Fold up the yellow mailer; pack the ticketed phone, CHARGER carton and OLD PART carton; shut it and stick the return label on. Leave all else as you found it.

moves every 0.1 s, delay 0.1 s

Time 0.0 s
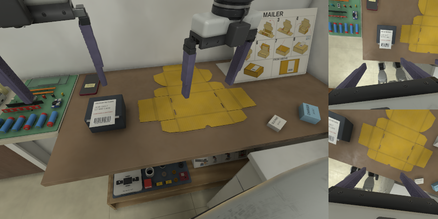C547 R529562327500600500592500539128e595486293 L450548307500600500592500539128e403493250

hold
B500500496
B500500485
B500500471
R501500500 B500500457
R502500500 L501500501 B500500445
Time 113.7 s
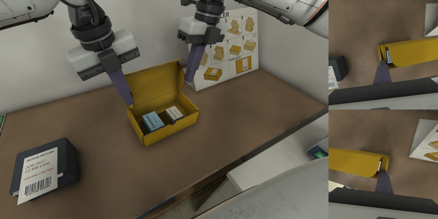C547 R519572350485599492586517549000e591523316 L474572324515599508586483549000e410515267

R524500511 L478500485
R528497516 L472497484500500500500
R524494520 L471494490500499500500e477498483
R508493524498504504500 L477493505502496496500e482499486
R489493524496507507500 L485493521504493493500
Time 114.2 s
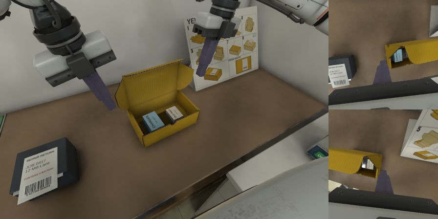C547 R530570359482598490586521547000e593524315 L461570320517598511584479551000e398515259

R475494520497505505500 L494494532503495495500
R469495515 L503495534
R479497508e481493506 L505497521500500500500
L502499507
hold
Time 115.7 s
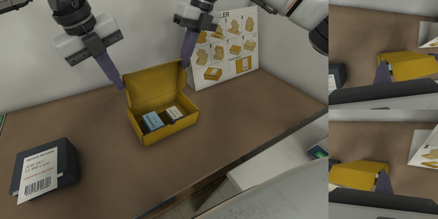C547 R514567362478597489587525542000e582521320 L467567336521597514580475554000e409516267

R502502486 L510503490
R506505480 L513505483
R509508476 L516508479
R510512474 L517511477
R510515473 L518515477
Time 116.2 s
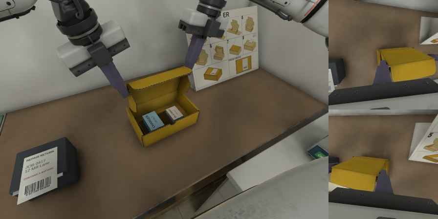C547 R519570353478597490587524542000e592524316 L472571327520597515580475554000e406516265

R509520475 L517519479
R508523477 L516522481e494506498
R506525481 L514524484e495508499
R504524484 L512524487e496510500
R502522488 L510522491e498510501
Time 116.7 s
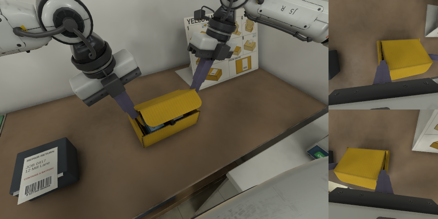C547 R524582343478597490587524542000e602529310 L478582317520597515580475554000e403519264

R501518492 L507517495e499508501
R501506498 L502506497
R503494503 L496494498
R506487509 L489487498
R508484512499500501500 L487484495500500499500
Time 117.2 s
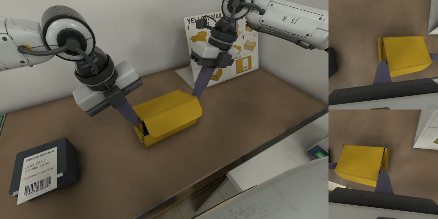C547 R526584343477597489587525542000e603530309 L478584315521597515580474554000e402520263

R498473515498499504500e492491505 L501476486504501497500
R485462516496498507500e482487511 L520468477509503496500
R473463510496498509500e477489514 L533468476511504495500
R465472501495498509500e480493511 L540473482511503495500
R460487490495498509500 L544483500511503495500
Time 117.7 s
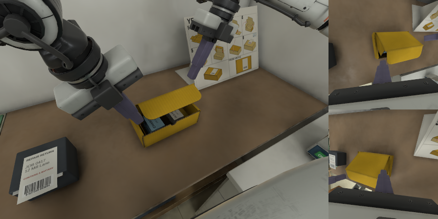C547 R517566349465592481582539542000e594525314 L488568306529592528580461545000e399512258

R457499480496498509500 L546493516511504494500
R456506476496498509500 L545500527510504494500
R459505477496498509500 L541501529510503495500
R476503485497499506500 L525501519507502497500
R492501494 L508501507
